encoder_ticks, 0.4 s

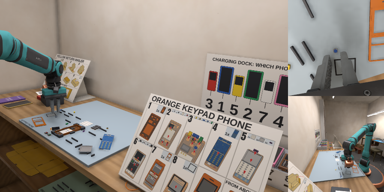R joints -31 -1 113 0 68 -46, 540 288 50, 0 0 -100, -97 22 0, 17. Base. Camera -113 -776 496, 77 57 -28, 61 -79 5
1695,2032,3333,2046,2827,1525,17,0,0,2048

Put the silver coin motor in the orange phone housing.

1696,2036,3343,2046,2814,1524,17,0,0,2048
